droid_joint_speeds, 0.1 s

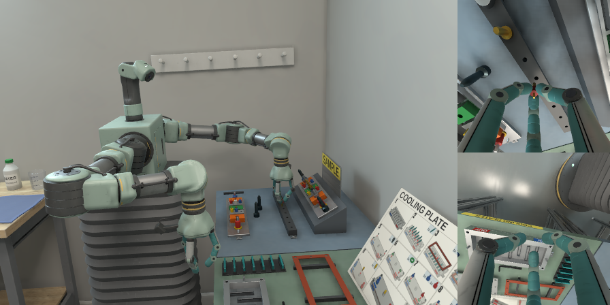R joints 72 101 -76 132 -122 103 108, 259 -463 985, 0 0 -100, 31 95 0, 30, tips 0 -22 147, 20 12 147, -20 12 147. L joints 81 22 -87 77 -132 107 22, 571 109 919, 0 0 -100, 100 0 0, 8, tips 0 12 146, 10 -5 146, -10 -6 146. Torso joints 400. Base. Camera 347 -1332 1502, 1 97 -25, 100 -2 -6

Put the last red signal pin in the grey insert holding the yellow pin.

[0.00, 0.00, 0.00, 0.00, 0.00, 0.00, 0.00, 0.79, 0.000, 0.000, 0.000, 0.000, 0.000, 0.000, 0.000, 0.000, 0.000, 0.02, 0.21, 0.06, 1.08, -0.08, 0.25, 0.73, 1.00, 0.000, 0.000, 0.000, 0.000, 0.000, 0.000, 0.000, 0.000, 0.000, 0.000, 0.000, 0.000, 0.00]
